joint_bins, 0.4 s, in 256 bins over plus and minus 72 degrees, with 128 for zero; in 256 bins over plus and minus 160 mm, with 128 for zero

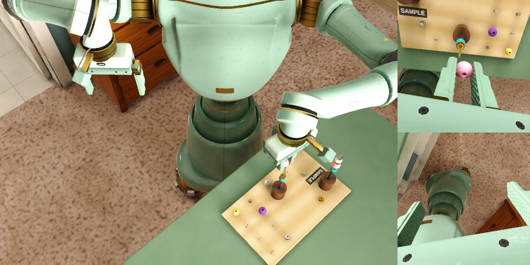R joints 141 50 -98 105 -107 135 -172, 407 -244 350, 0 0 -100, 0 -100 0, 110. L joints 106 34 -84 97 139 -123 -36, 500 150 196, 1 0 -100, 60 -80 0, 19. Torso joints 298. Camera 945 10 1020, -53 -7 -84, -6 100 -5

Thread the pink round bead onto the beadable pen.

128 128 128 128 128 128 128 255 128 129 128 130 128 128 129 0 128
